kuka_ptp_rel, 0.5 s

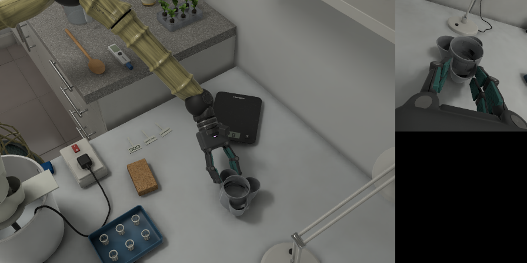R joints 108 15 -39 74 -45 -31 -64, 710 -885 58, -16 -81 -57, -98 19 0, 54. Torso joints 557. Camera 286 -1334 1023, 36 51 -78, 81 -58 0

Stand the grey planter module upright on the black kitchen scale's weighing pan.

PTP_REL {A1 2.23, A2 -0.59, A3 0.13, A4 0.62, A5 0.14, A6 -1.30, A7 -1.42}
GRIP(47.9)
